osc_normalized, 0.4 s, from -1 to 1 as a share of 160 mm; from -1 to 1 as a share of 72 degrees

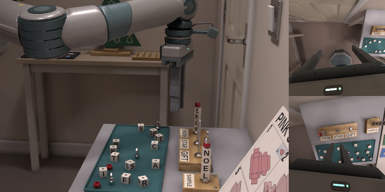R 661 -428 128, 0 0 -100, -44 -90 0, 26. L 690 -4 314, 0 0 -100, 0 -100 0, 128. Camera 485 -1440 468, 8 95 -29, 100 -9 0

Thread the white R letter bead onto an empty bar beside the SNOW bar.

[-0.249, -0.460, -0.169, 0.000, -0.002, -0.248, 0.60, 0.003, 0.002, -0.001, 0.000, 0.000, 0.000, -1.00]
